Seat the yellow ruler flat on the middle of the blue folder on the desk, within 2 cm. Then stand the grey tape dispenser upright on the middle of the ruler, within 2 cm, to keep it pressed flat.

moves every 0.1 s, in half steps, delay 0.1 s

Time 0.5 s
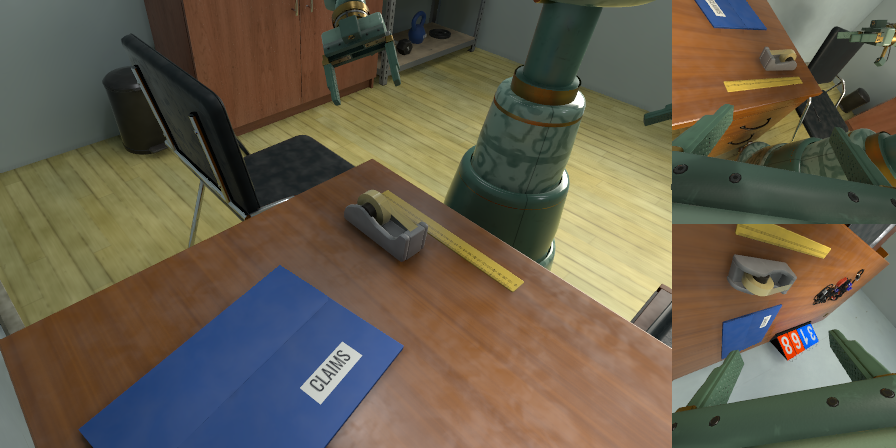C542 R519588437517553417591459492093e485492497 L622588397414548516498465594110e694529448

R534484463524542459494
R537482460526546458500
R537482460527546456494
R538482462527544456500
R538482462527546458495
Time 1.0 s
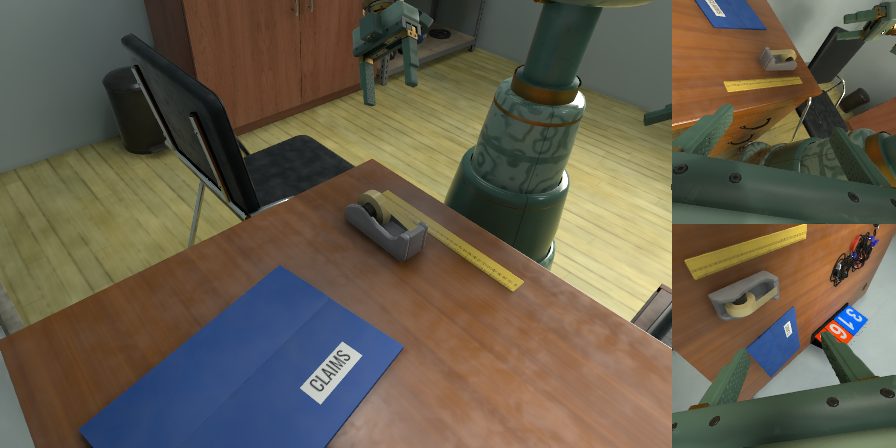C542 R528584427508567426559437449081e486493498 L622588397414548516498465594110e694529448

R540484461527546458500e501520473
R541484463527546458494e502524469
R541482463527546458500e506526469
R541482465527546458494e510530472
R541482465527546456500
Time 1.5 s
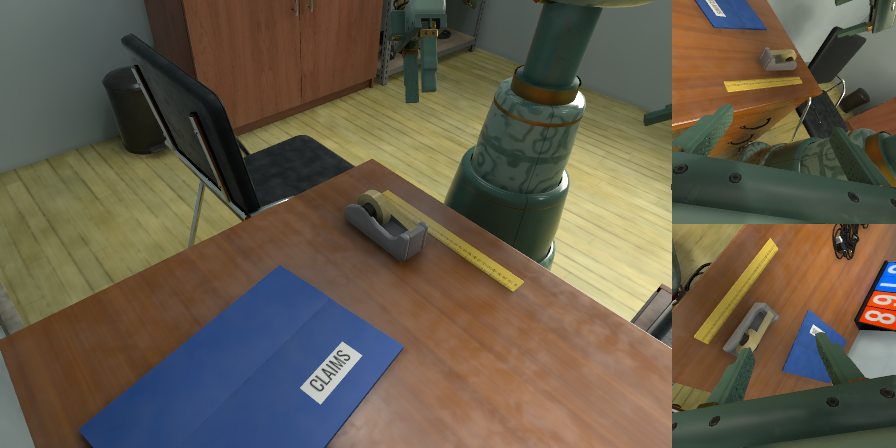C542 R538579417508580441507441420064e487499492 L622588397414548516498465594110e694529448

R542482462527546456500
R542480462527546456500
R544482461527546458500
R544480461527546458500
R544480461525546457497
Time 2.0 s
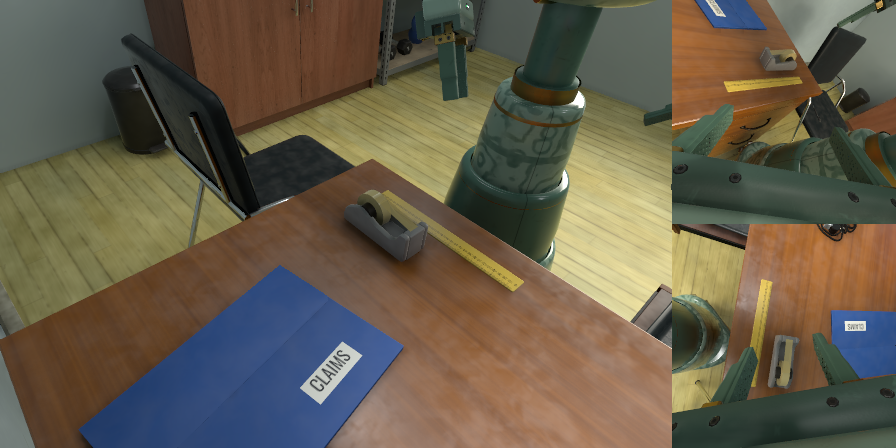C542 R550574406519588456452469418064e492508485 L622588397414548516498465594110e694529448

R544478461522542460500
R544478461521534467500
R540478461515522478500
R534482463507510491500
R524488474
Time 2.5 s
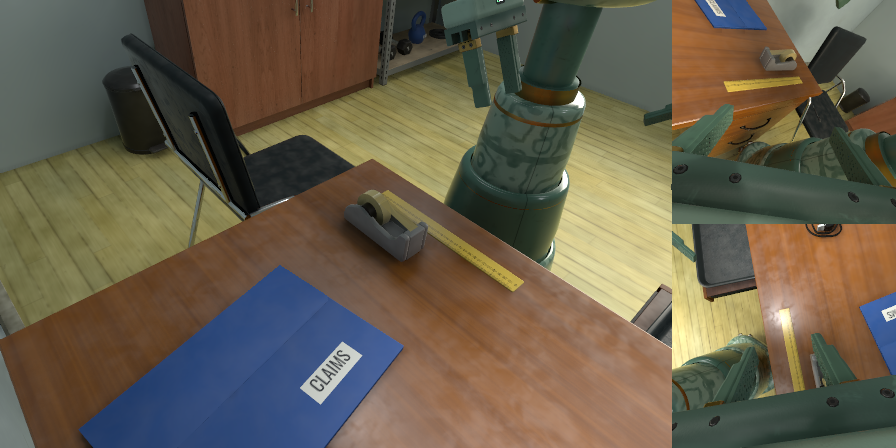C542 R561569396532588464425500434061e500517476 L622588396414548516498465594110e694529448

hold
hold
hold
hold
hold
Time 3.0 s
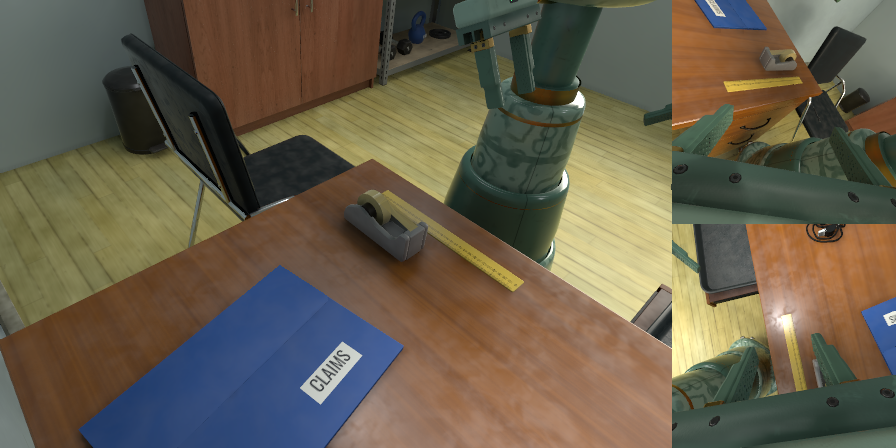C542 R563568394532588464425500434061e503520472 L622588397414548516498465594110e694529448

L500498500
R500504500e495500498
R500510500e491504495 Le505508502
R500514500e491508495 Le508512503
R500514500e491512495 Le511514504
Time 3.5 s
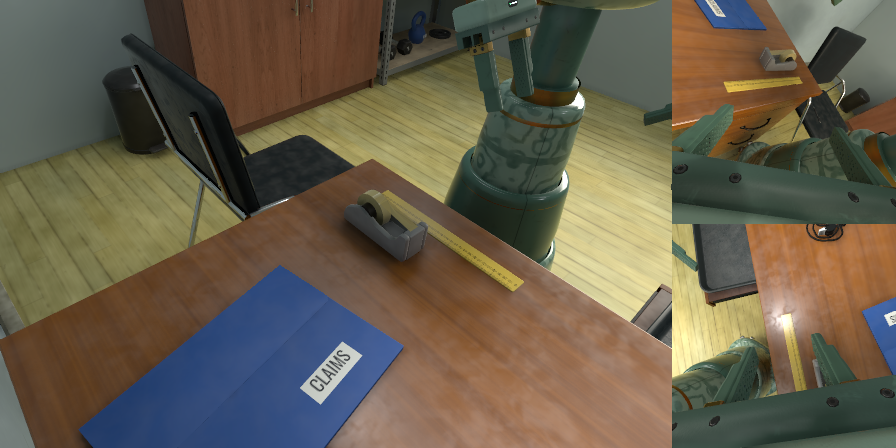C542 R563570394532588464425500434061e502520472 L622588397414548516498465594110e695530448

R500518500e491514495 Le512516503
R501522502e492518497 Le514520503
R501526502e494522496 Le515522504
R500528500e494526496 L500496500e517524504
R500532500e494528496 Le519526503
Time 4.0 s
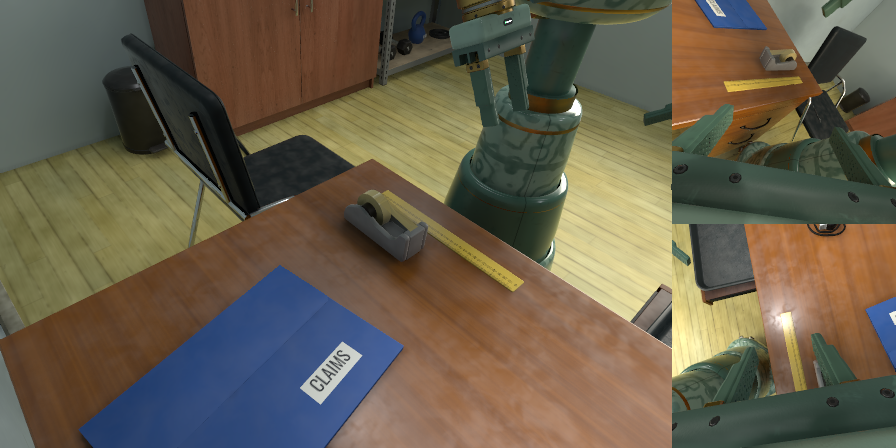C542 R563575394532588464425500434061e500524470 L622588397414548516498465594110e698535449

R500534500e494530496 Le518528501
R500536500e494532496 Le518530501
R500538500e494536496 Le518532501
R500540500e494536496 Le519532498
R500542500e494536496 Le519532498
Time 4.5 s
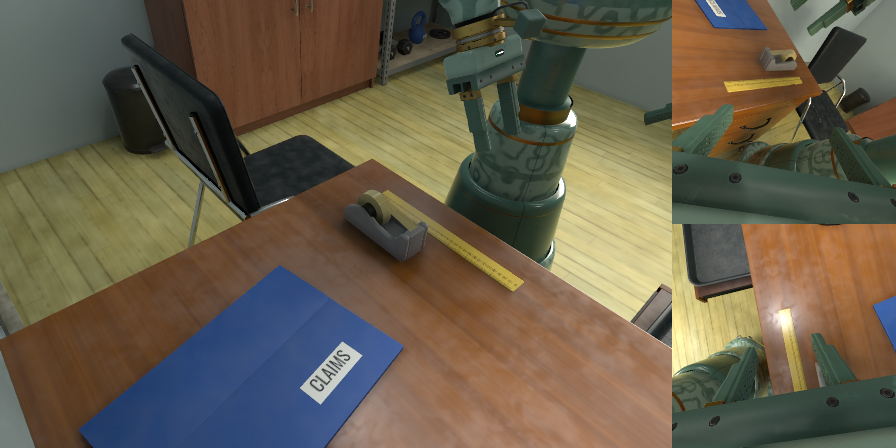C542 R563585394532588464425500434061e499532469 L622588396414548516498465594110e703542449

R500544500e494538496 Le518532496
R500546500e497540497 Le517532495
R500546500e497540497 L498498501e517532495
R500546500e497540497 Le517532493
R500544500e495538498 Le517532493
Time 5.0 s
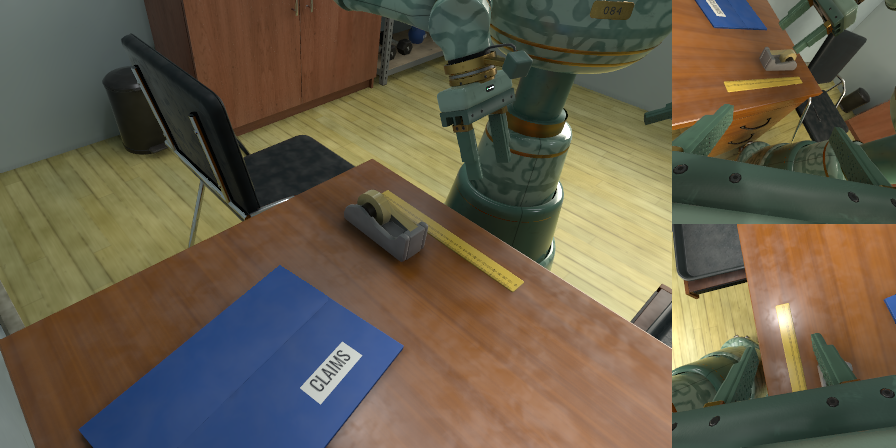C542 R563597394532588464425500434061e498543468 L622588396414548516498465594110e708550448

R500542500e495538498 Le516532491
R500540500e495538498 Le516530491
R501540502e494538496 Le515530489
R501542502e494540496 Le517532488
R500542500e494540496 L498500501e514532487
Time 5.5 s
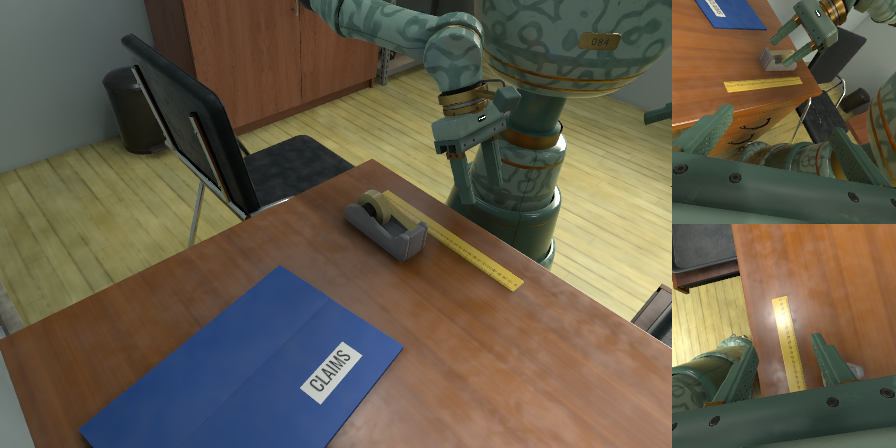C542 R563609394532588464425500434061e497553467 L622588396414548516498465594110e712558446

R500542500e497540497 Le514532487
R500542500e496540495 Le513532485
R500540500e494540496 Le515532485
R500538500e494538496 Le513532485
R500538500e494538496 Le513532484
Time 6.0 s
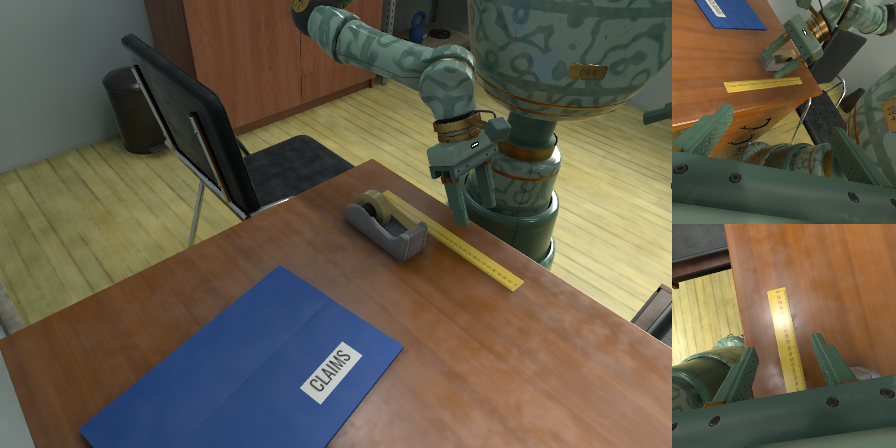C542 R563619394532588464425500434061e496563466 L622588396414548516497465594110e716567443

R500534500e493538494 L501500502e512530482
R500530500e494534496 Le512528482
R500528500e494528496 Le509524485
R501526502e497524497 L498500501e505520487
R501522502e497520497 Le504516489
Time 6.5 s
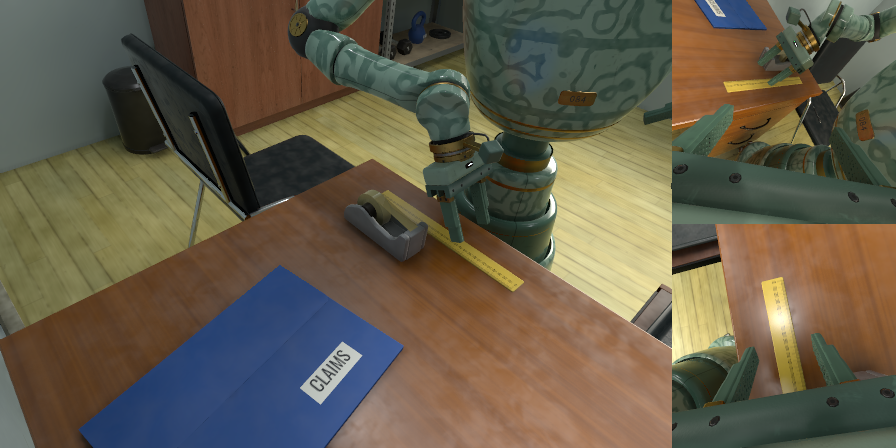C542 R563628394532588464425500434061e494573464 L622588396414548516497465594110e719574439

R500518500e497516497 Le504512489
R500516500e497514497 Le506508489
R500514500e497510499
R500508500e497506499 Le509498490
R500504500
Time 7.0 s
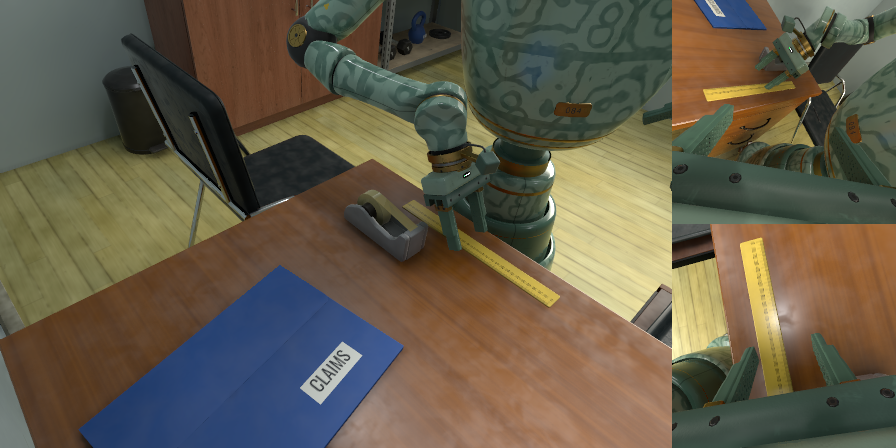C542 R563632394532588464425500434061e493577464 L622588396414548516498465594110e721577436

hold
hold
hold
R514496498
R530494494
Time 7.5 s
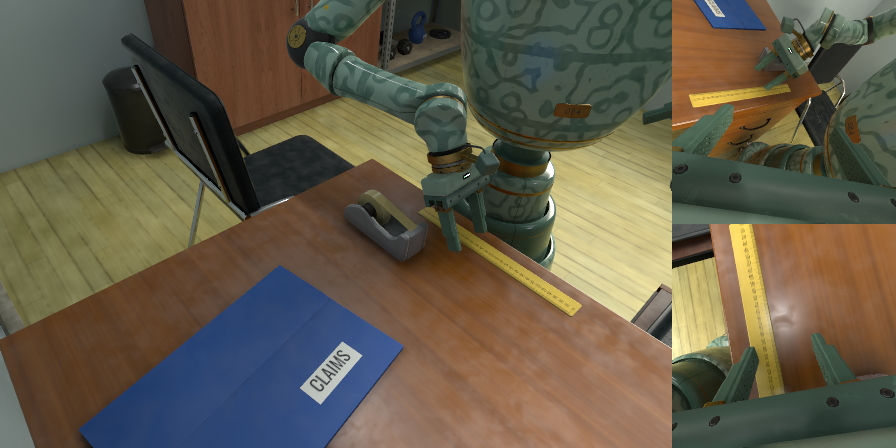C542 R563633394532588464425500434061e493577463 L622588397414548516498465594110e722576436

R544498490
R548504490
R539508494499502498500
R524510496
R511508500500500500500
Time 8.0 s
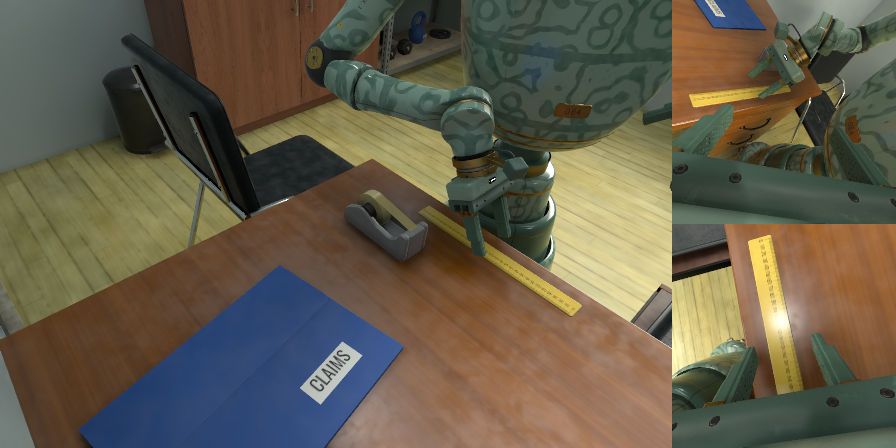C542 R573633392532587463424500435061e502584461 L622588396414548516498465594110e722576436

R504502500
hold
hold
R500502500500500500489
R500506500
R500510500
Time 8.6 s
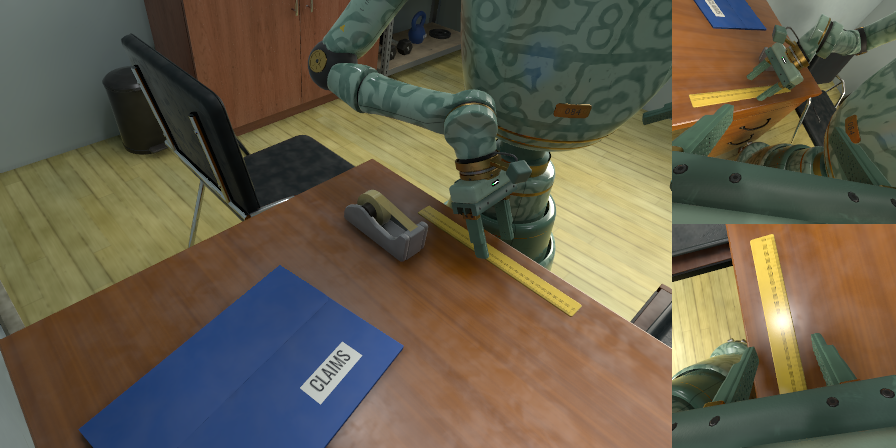C542 R574634392532588464425500434050e503585460 L622588397414548516498465594110e722576436

R499512503
R499512503
R501512502
R500512500
R500510500
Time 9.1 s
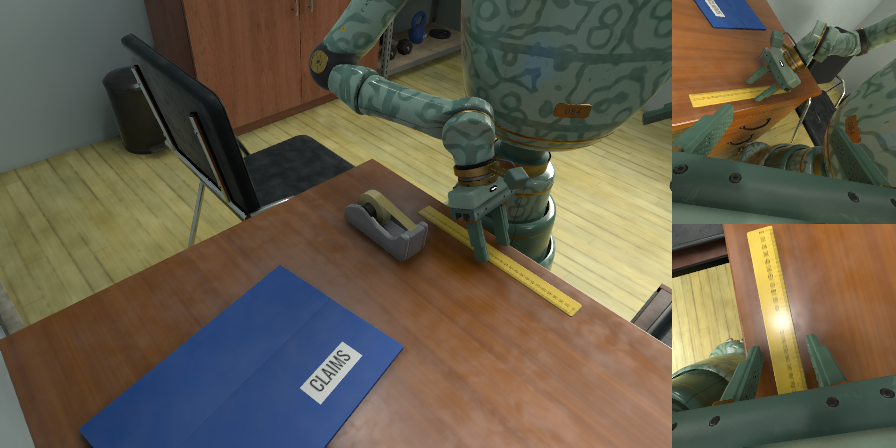C542 R574637392532588464425500434050e504586461 L622588397414548516498465594110e722577436

R500510500
R500512500
R500500500
hold
hold
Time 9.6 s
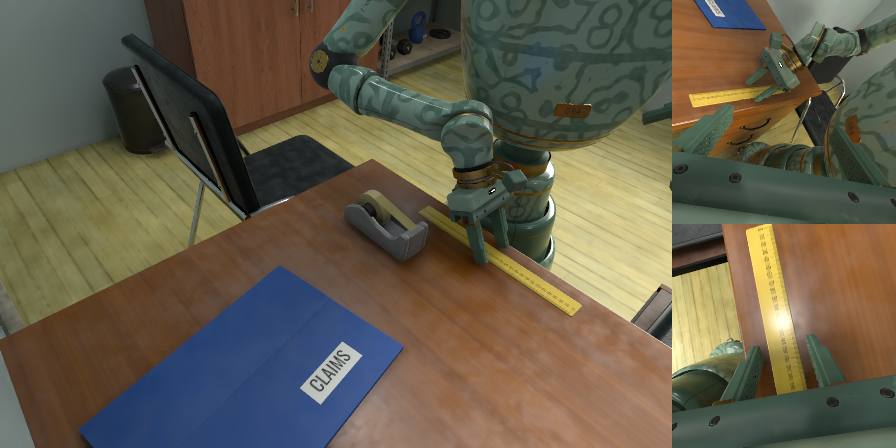C542 R574638392532587464425500434050e504586461 L622588397414548516498465594110e722577436

hold
hold
hold
R500500500500500500460
R500498500500500500460
R498498501500500500462
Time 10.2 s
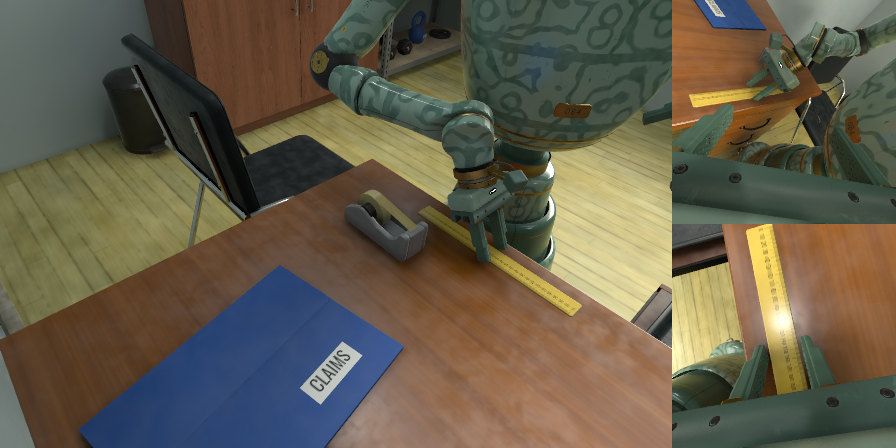C542 R574638392532588464425500434033e504586461 L622588397414548516498465594110e722576436

hold
hold
hold
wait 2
R500476500
R497450497498502501500
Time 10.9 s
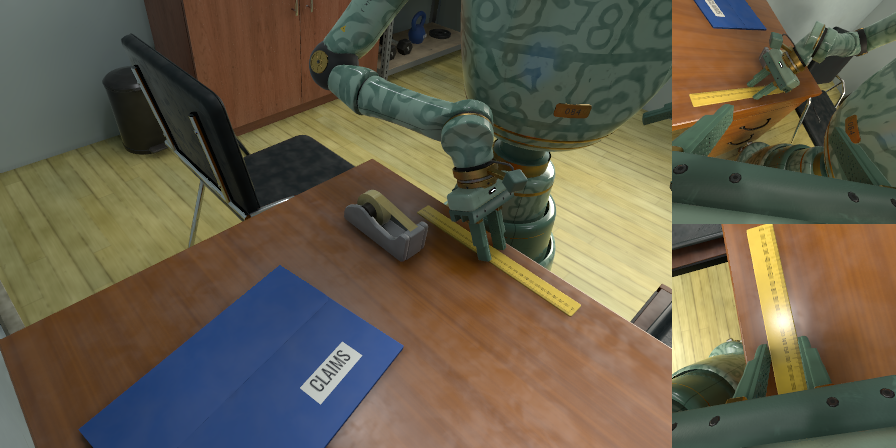C542 R574638392532588464425501434033e504586461 L622588396414548516498465594110e722577436

R484426487500508500500
R465416474500516500500
R436420454500526500500
R413436440500536500500
R398456431500542500500
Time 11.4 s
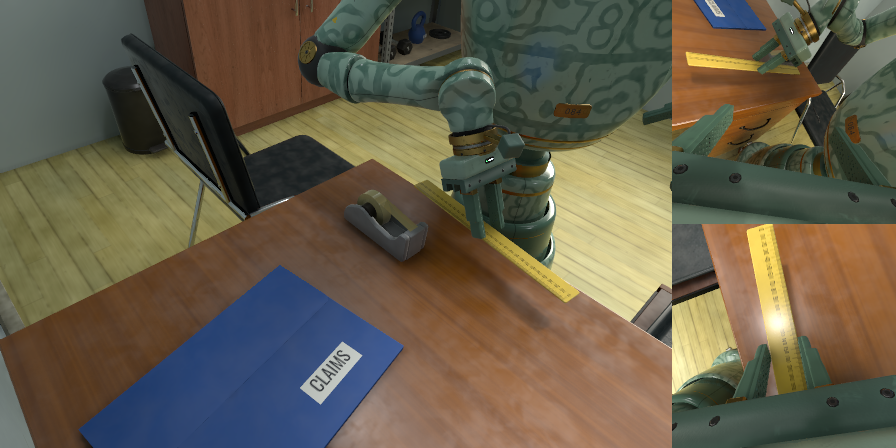C542 R564619385526587459416500446033e499582457 L622588397413548516498465594110e722577436

R391470425500546500500
R389480424500548500500
R389486424498546501500
R387490425498546501500
R387492427498548501500
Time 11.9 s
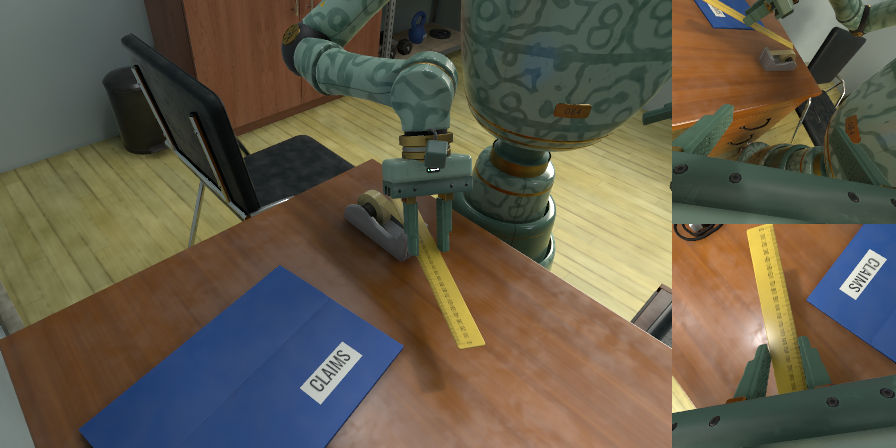C542 R536613365508588452401501484033e492576452 L622588397414548516498465594110e722577436

R387494427500548500500
R387496427500548500500
R388500429499546503500
R388504429499548503500
R389512430498546501500
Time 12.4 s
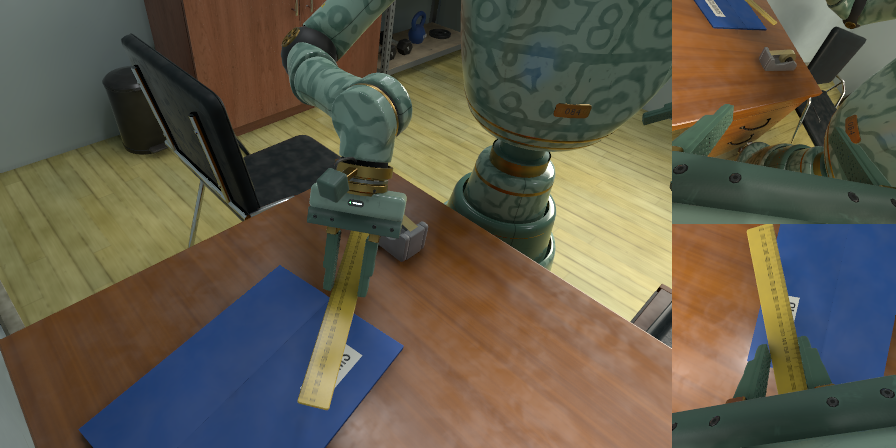C542 R506612346487588454404500527033e493574442 L622588396414548516498465594110e722577436

R392522432498546501500
R404544439499540503500
R423562448499534503500
R451572467499522503500
R476572484499510503500
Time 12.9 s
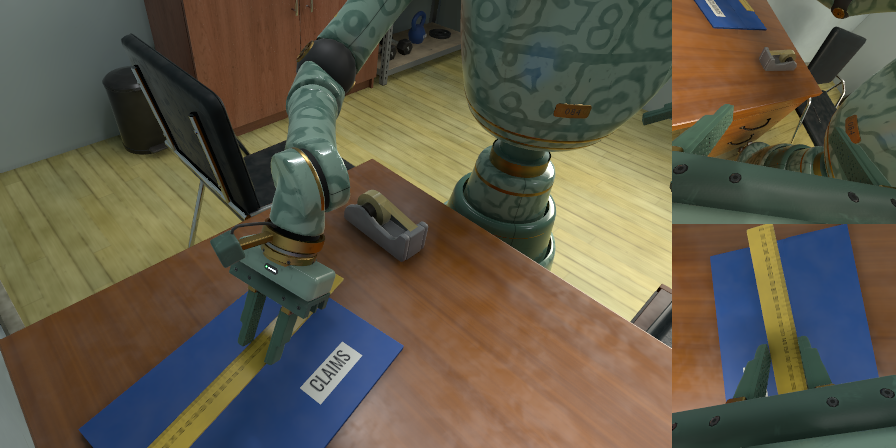C542 R482623330472588461419500559033e501573425 L622588396414548516498465594110e722577436

R492558497
R500538500
R503522501500500500500
hold
hold
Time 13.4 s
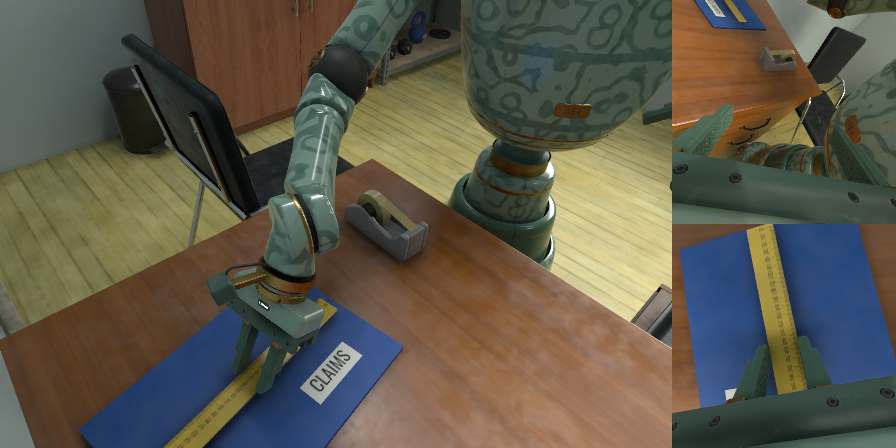C542 R480634329470587462421500561033e505574421 L622588396414548516498465594110e722576436

hold
R500502500
R500506500
R500510500
R501510502
R501510502
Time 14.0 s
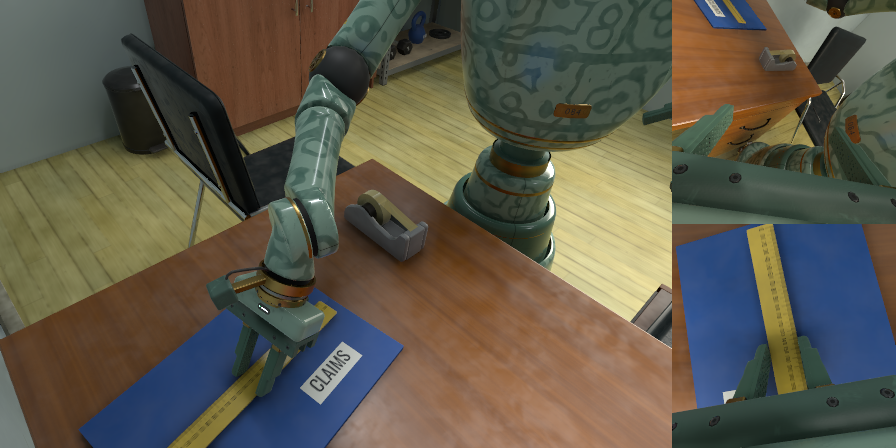C542 R480636329470588462421500561033e506574420 L622588396414548516498465594110e722577436

R501512502
R500512500
R500500500
hold
hold
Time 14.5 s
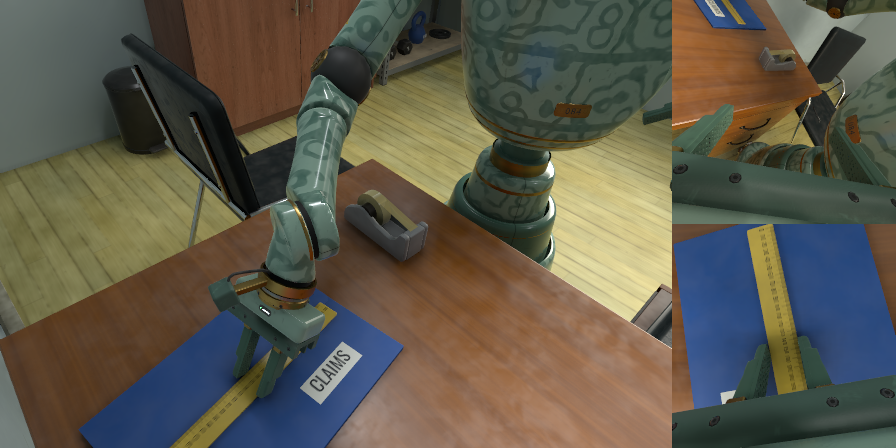C542 R480636329470587462421500561033e506574420 L622588397414548516498465594110e722577436

hold
hold
hold
R501498502500500500515
hold
R500498500
